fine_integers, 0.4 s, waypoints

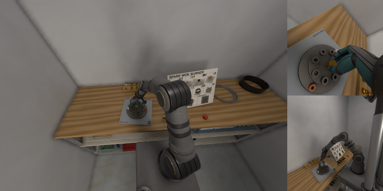R 443 178 65, -4 -21 -98, 14 97 -21, 18, tips 12 23 104, 20 54 105, 5 54 105. Base. Camera 17 153 694, 65 -5 -76, -7 -100 0
44349,17807,6472,-2269,-30947,3351,1792,1209,2336,10432,1987,5396,10517,479,5381,10479,0,0,0

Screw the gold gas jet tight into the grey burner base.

44337,17689,6411,-17119,-24756,2682,311,1562,4361,9725,1900,4441,10225,463,4523,10161,9,23,-2
